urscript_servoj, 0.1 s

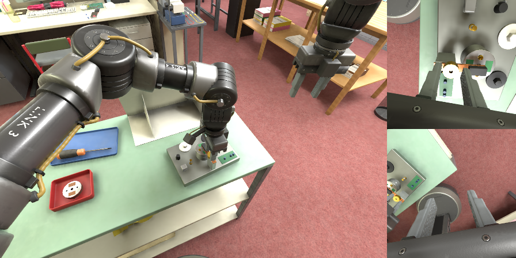R joints 129 29 -128 93 -71 33 -31, 556 -290 322, 0 0 -100, 0 -100 0, 50. L joints 96 -9 -111 81 -70 9 111, 493 -44 106, 0 0 -100, 94 35 0, 31. Torso joints 716. Base. Camera 128 3 649, 66 2 -76, 3 -100 0
servoj([2.2537, 0.5011, -2.2387, 1.6280, -1.2387, 0.5691, -0.5472]) # right
rq_move(140) # right
servoj([1.6694, -0.1534, -1.9295, 1.4145, -1.2152, 0.1492, 1.9327]) # left
rq_move(183) # left
set_torso([0.716])
set_base([0.000, 0.000, 0.0000])

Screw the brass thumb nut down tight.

servoj([2.2547, 0.5002, -2.2392, 1.6266, -1.2403, 0.5714, -0.5486]) # right
servoj([1.6694, -0.1546, -1.9287, 1.4145, -1.2178, 0.1500, 2.4571]) # left
set_torso([0.714])
set_base([0.000, 0.000, -0.0003])
